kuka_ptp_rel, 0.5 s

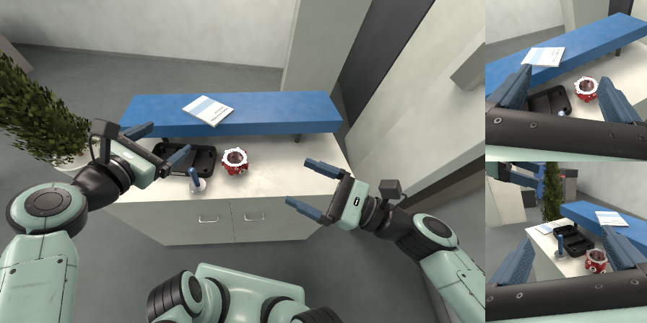R joints -24 -31 -18 132 64 55 66, 251 -74 1271, 37 93 -7, 92 -35 20, 94. L joints 37 -53 10 123 51 46 97, 268 243 1325, 94 -13 -31, -24 -91 -34, 91. Torso joints 337. Camera 28 15 1615, 59 12 -80, 20 -98 0

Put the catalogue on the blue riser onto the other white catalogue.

L: PTP_REL {A1 -5.18, A2 17.16, A3 11.73, A4 0.73, A5 2.23, A6 -32.07, A7 -19.74}
L: GRIP(82.0)
